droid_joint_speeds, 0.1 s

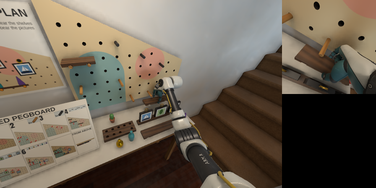R joints 48 28 77 33 -85 -2, 628 -408 131, -4 12 -99, 100 -1 -4, 34, tips 15 13 124, 15 80 125, 6 45 63, -10 43 56, -22 42 51. Torso joints 249. Base. Head -24 31. Camera 134 -41 638, 71 -34 -61, -40 -91 5

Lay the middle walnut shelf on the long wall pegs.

[-0.27, 0.16, 0.94, -0.08, -0.72, 0.29, 0.80, 0.000, 0.000, 0.000, 0.000, 0.000, 0.000, 0.000, 0.000, 0.000, 0.000, 0.000, 0.000, 0.000, 0.000, 0.000, 0.000, 0.000, 0.000, 0.00, 0.00, 0.00]
